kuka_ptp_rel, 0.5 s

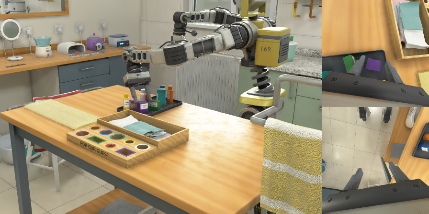R joints 100 10 -92 86 -80 90 -121, 429 25 183, 0 1 -100, -31 95 1, 75. L joints 64 71 -74 88 77 -115 -9, 328 485 71, -51 24 -83, 42 91 1, 57. Torso joints 433. Base. Camera -643 1752 553, 54 -78 -31, -82 -57 1

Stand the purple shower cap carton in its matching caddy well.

L: PTP_REL {A1 -1.69, A2 -0.66, A3 -0.45, A4 -1.00, A5 -0.64, A6 2.13, A7 -0.01}
